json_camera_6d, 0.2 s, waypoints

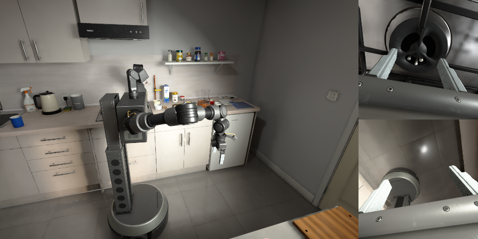R 234 224 1051, -1 92 40, 14 40 -91, 110. L -482 -220 2074, -1 91 40, 27 39 -88, 77. Base. Camera 1618, 1 -92 -40
{"right": {"position": [0.234, 0.224, 1.051], "rotation": [0.990, -0.043, 0.133, 0.139, 0.395, -0.908], "gripper": 0.110}, "left": {"position": [-0.482, -0.220, 2.074], "rotation": [0.964, -0.096, 0.249, 0.266, 0.392, -0.880], "gripper": 0.077}, "base": [0.000, 0.000, 0.000]}

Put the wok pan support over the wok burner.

{"right": {"position": [0.235, 0.224, 1.051], "rotation": [0.990, -0.043, 0.133, 0.139, 0.396, -0.908], "gripper": 0.110}, "left": {"position": [-0.482, -0.205, 2.080], "rotation": [0.961, -0.099, 0.257, 0.275, 0.391, -0.878], "gripper": 0.100}, "base": [0.000, 0.000, 0.000]}
